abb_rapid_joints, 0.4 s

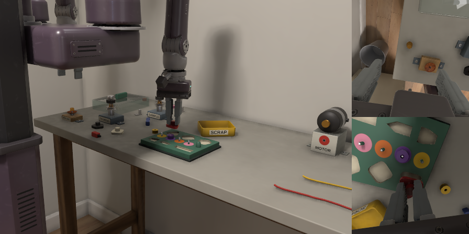R joints -9 32 53 99 -4 -5 -14, 317 -147 61, 0 0 -100, -44 90 0, 14. L joints 32 21 38 117 1 4 -32, 283 326 152, -1 0 -100, 0 -100 0, 94. Torso joints 819. Base. Camera -478 -793 356, 75 60 -27, 63 -78 2
T_ROB_R: MoveAbsJ [-8.9,31.8,53.3,99.3,-3.7,-4.6,-13.7], vmax, fine, tool0;
T_ROB_R: g_MoveTo 14.4;
T_ROB_L: MoveAbsJ [31.7,20.6,38.2,117.3,0.5,4.3,-32.2], vmax, fine, tool0;
T_ROB_L: g_MoveTo 94.0;
Set_torso [819.2];
Set_base [0.0,0.0,0.0];

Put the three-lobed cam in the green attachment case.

T_ROB_R: MoveAbsJ [-9.0,36.1,54.4,95.5,-2.5,-6.4,-14.7], vmax, fine, tool0;
T_ROB_R: g_MoveTo 0.3;
T_ROB_L: MoveAbsJ [31.7,20.6,38.2,117.3,0.5,4.2,-32.3], vmax, fine, tool0;
Set_base [-0.2,-0.1,0.0];
